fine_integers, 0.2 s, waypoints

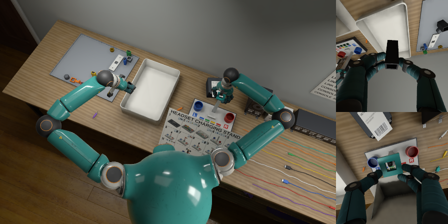R 435 -349 236, 1 -3 -100, -67 -75 1, 36, tips 0 -29 146, 12 28 147, -12 20 146. L 521 140 312, 32 -38 -87, 76 65 0, 23, tips 0 20 145, 12 -20 146, -12 -20 146. Base. Camera -176 96 1492, 40 -11 -91, -14 -99 6
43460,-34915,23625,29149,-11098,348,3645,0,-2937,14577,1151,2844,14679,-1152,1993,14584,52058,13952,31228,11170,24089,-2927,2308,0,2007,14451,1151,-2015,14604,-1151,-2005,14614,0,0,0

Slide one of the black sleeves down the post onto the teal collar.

43461,-34907,22625,29218,-11106,337,2168,0,-2358,14472,1152,2073,14506,-1152,1934,14577,52048,13931,31239,11172,24090,-2924,826,0,856,14063,1151,-1109,14307,-1152,-1099,14316,7,7,1
